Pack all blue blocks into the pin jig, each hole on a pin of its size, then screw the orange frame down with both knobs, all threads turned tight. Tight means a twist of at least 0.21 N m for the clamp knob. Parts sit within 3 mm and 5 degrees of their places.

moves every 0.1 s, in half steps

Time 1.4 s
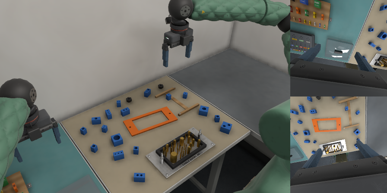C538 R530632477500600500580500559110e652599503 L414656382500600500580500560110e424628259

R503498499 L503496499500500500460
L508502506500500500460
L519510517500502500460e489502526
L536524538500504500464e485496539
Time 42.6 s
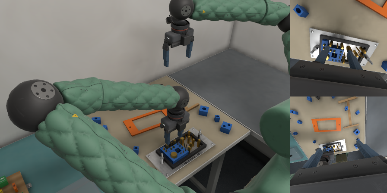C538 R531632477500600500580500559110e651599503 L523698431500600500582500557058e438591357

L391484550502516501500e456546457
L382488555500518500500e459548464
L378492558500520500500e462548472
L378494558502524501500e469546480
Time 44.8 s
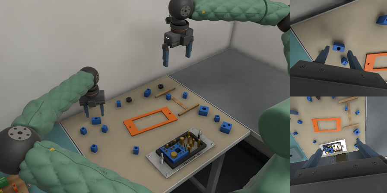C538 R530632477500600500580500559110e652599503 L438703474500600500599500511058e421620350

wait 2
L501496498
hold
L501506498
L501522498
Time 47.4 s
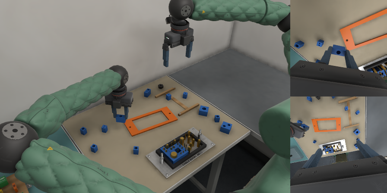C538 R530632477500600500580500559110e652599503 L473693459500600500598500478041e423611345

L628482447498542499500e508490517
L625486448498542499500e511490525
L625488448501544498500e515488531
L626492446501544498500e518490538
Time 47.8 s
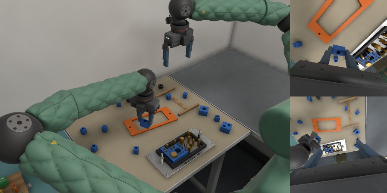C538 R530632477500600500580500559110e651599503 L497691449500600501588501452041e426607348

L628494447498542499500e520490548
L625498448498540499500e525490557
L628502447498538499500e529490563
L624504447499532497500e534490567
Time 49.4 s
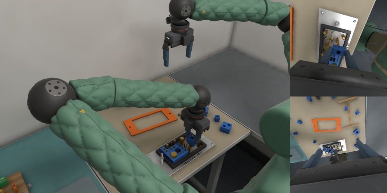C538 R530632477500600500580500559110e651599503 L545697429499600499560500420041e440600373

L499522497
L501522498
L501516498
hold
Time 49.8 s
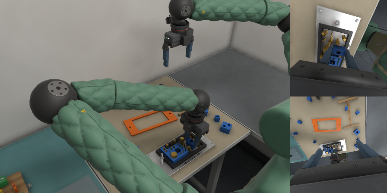C538 R530632477500600500580500559110e651599503 L544701429499600499560500420041e440603375

hold
hold
L501498498501500498510
L501498498501500498509
hold
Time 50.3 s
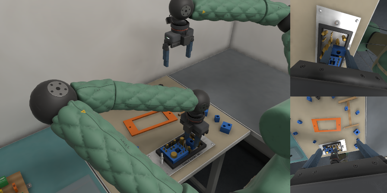C538 R530632477500600500580500559110e651599503 L544701429500600499560500420041e440603375

hold
hold
hold
hold
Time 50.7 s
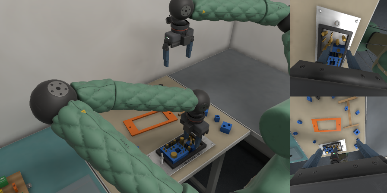C538 R530632477500600500580500559110e651599503 L545701429500600499560500420050e440603376

L500496496
L495492498
L484484502
L460478511500498500500e478504466
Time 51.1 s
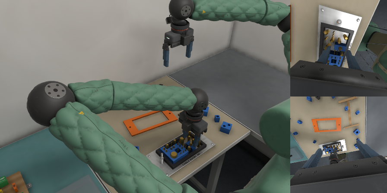C538 R530632477500600500580500559110e651599503 L542700430500600499560500420050e439603374

L428478521502492501500e465510445
L402480529502486501500e455520432
L387484533500480500500e454524430
L378488538500474500500e459528434
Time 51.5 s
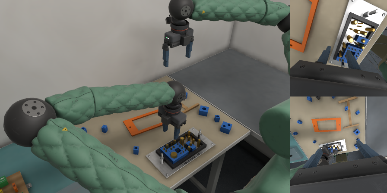C538 R530632477500600500580500559110e651599503 L520696437500600500569500428050e430605359

L377494538500472500500e464532443
L377496538500472500500e470530450
L380498539502472501500e476526461
L380500539501472503500e479526469
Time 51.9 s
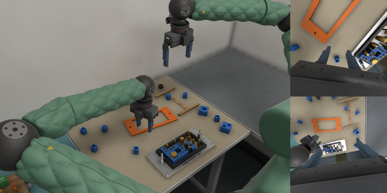C538 R530632477500600500580500559110e651599503 L493696446501600500583499444050e423610346

L378502538501472503500e482528477
L376506539502472501500e484530482
L376508539500474500500e488528493
L384512536499478502500e491524500
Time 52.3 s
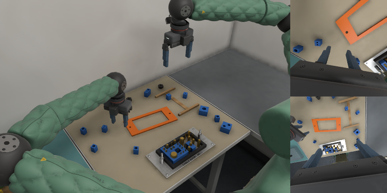C538 R530632477500600500580500559110e651599503 L469698454501600500592499460050e420615340

L396514533501482503500e492526508
L423516527501488503500e493526512
L451516518e495522515
L477512507e497516516
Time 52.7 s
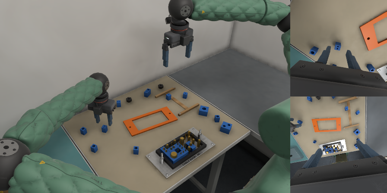C538 R530632477500600500580500559110e651599503 L450702459500600499595499469050e418619340

L495504502e500510515
Le501506513
hold
hold
L503514499500500500487
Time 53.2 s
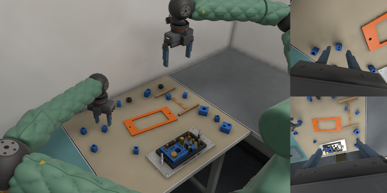C538 R530632477500600500580500559110e651599503 L449703460500600500595500469050e418620340

L503528499
L503530499
L503520499
hold
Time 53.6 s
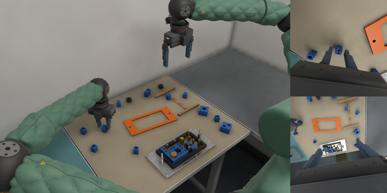C538 R530632477500600500580500559110e651599503 L449709460500600500595500469037e417623341

hold
L501496498
hold
hold
hold
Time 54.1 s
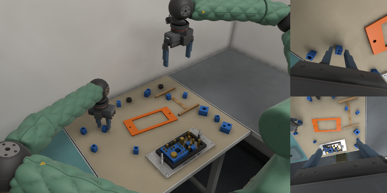C538 R530632477500600500580500559110e652599503 L449709460500600500595500469037e417623341

L503498499500500500463
hold
hold
hold
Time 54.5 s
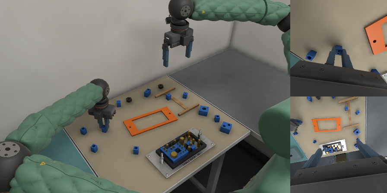C538 R530632477500600500580500559110e651599503 L449709460500600500595500469020e417623341

L503488499
L508476497e505492509
L526460490502496501500e507482503
L553444479502488501500e511472500
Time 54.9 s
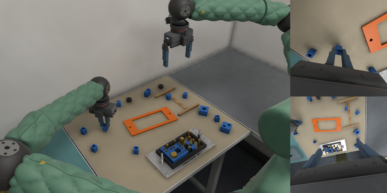C538 R530632477500600500580500559110e651599503 L452705459500600500595500470020e418620340

L581442470500478500500e512468503
L604450463498468499500e516464509
L616462459498462499500e519462517
L621470459500458500500e522460520
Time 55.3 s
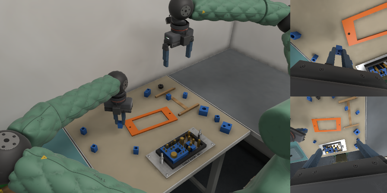C538 R530632477500600500580500559110e652599503 L473694451499600500600501492020e422611339

L621476457501456498500e524460526
L622484455499456497500e528460532
L622488455499456497500e531458538
L622490455500456500500e535458544
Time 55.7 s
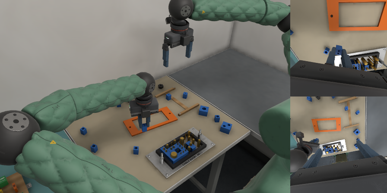C538 R530632477500600500580500559110e651599503 L499691442500600500597500525020e428600344

L625494454500456500500e541456551
L625498454501458498500e548454556
L616502459501466498500e549458558
L609508460499474497500e550466561
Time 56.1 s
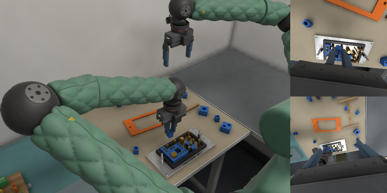C538 R530632477500600500580500559110e651599503 L525691433499600501585501553020e439588354

L584512469499484497500
L553514479501492498500
L526510490
L509504495
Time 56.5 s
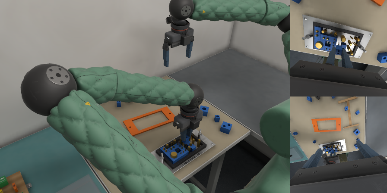C538 R530632477500600500580500559110e651599503 L538694428500600500580500559020e446584362

hold
hold
hold
hold
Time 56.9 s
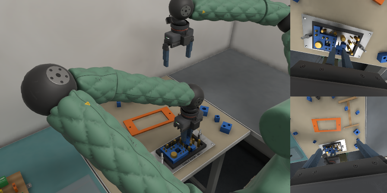C538 R530632477500600500580500559110e651599503 L538694428500600500581500559020e446584363

hold
L497498497
hold
hold
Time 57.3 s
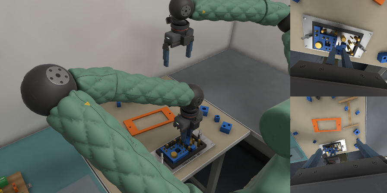C538 R530632477500600500580500559110e651599503 L538694428500600500581500559020e446584362

hold
L502504496
L502512496498500499500
L499518497
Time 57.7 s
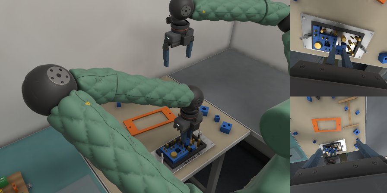C538 R531632477500600500580500559110e651599503 L538696428500600499581500559020e446585363

L499522497
L501522498
L502520496
L502510496
